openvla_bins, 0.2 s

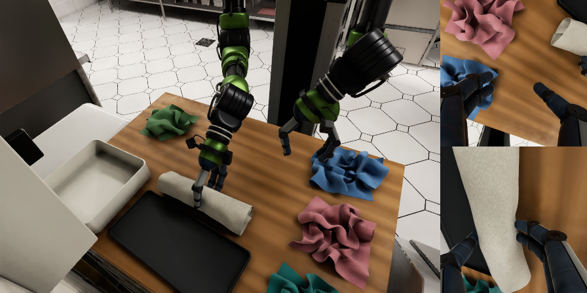R -26 115 676, -10 87 49, 51 -38 77, 49, tips 0 -56 145, 12 10 147, -12 10 148. L 198 12 612, -3 81 59, -99 -10 10, 60, tips 0 39 145, 12 -38 147, -12 -38 147. Base. Camera 600, -7 -69 -72

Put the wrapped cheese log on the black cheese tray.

126 122 120 131 129 126 69 128 128 128 128 128 128 128 128 128 128 128 128 128 128 128 122 128 128 128 128 128 128 128 128 128 128 128 128
